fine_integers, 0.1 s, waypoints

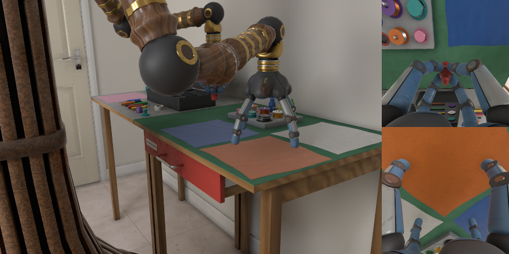R 512 -286 859, 0 0 -100, 0 100 0, 195, tips 0 -110 179, 109 0 179, 0 109 179, -109 0 179. L 582 97 935, 0 -1 -100, -71 -70 1, 20, tips 0 20 178, 19 0 178, 0 -20 178, -20 0 178. Base. Camera -126 -1003 1134, 46 85 -26, 87 -48 -3
51226,-28626,85865,-2,-31395,-3,19540,0,-10956,17894,10936,2,17900,1,10936,17900,-10936,2,17900,58186,9651,93483,28919,-12042,-18,2021,0,1985,17790,1945,12,17812,-3,-1996,17834,-2049,2,17785,0,0,0

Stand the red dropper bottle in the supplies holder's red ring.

51225,-28660,85815,5,-31402,-5,19540,0,-10956,17894,10936,2,17900,1,10935,17900,-10935,2,17900,64202,7674,93570,28928,-12043,-5,664,0,1068,17382,612,9,17114,-5,-665,17122,-746,-5,17162,1,-1,1
